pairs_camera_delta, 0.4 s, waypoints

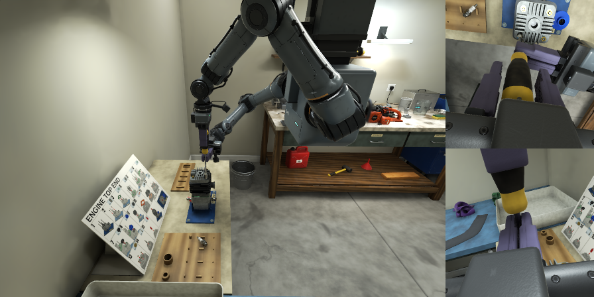R -73 38 933, -19 45 -87, -98 -9 16, 6. L -74 -33 893, 0 89 46, 7 -46 89, 44. Base. Camera 772, 0 -89 -46

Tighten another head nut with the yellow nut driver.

R: position x=+0 y=+0 z=+0 rotation rx=+0.0 ry=+0.0 rz=-0.1 grip=-2 | L: position x=+0 y=+0 z=+0 rotation rx=+0.2 ry=-34.7 rz=-18.1 | base forward=+0 left=+0 turn_left=+0.0
